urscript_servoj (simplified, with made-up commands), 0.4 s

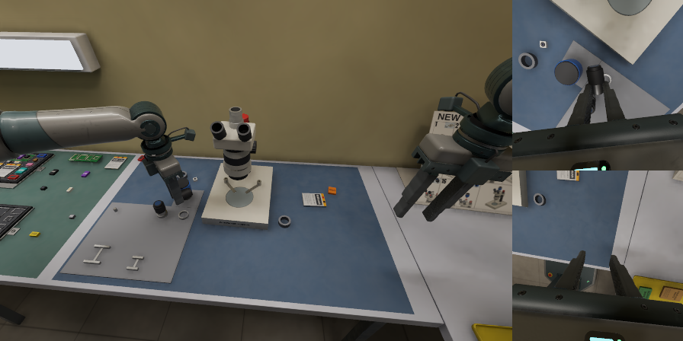R joints 104 62 -88 127 -73 93 -114, 460 -290 214, 0 10 -100, 0 -100 -10, 50. L joints 94 51 -101 109 90 -81 10, 579 286 72, 2 -2 -100, -73 -68 0, 21. Torso joints 600. Base. Camera 139 7 579, 75 7 -66, 9 -100 0
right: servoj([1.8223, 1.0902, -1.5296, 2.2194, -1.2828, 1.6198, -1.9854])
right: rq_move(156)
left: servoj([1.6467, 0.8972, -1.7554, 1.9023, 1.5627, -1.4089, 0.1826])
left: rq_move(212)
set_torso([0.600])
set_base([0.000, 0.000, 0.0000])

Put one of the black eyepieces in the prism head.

right: servoj([1.7256, 0.9795, -1.4653, 2.2656, -1.2391, 1.2683, -1.8435])
left: servoj([1.6463, 0.9788, -1.6159, 2.1665, 1.5992, -1.2086, 0.0455])
left: rq_move(255)
